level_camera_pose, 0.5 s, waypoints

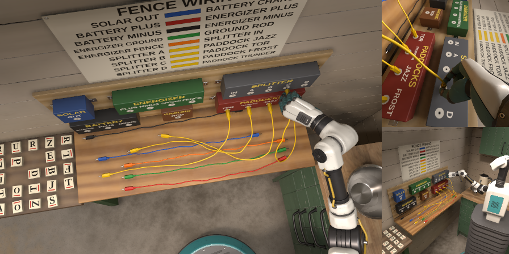R 316 1047 399, -3 50 86, -98 -16 7, 0, tips 14 37 124, 16 60 125, 7 45 62, -10 43 55, -22 42 51. Base. Camera 1293, 0 96 27, 100 0 0
R579762350497550586402484507000t500500500i500500500m500500500r500500500l500500500 B500500500

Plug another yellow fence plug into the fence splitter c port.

R579761353498550586402484507000t505534482i507467482m500500501l501499501
